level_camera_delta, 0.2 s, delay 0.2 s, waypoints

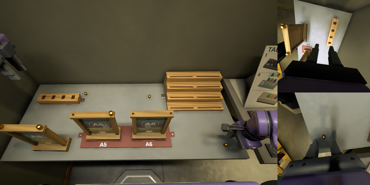R 400 604 166, 0 100 0, -1 0 100, 37. L -435 354 341, 0 100 0, -1 0 100, 34. Head -1 54. Camera 656, 0 81 58, 100 0 0

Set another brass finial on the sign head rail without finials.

R500533501500500501500 L500500500500499499500 E501500
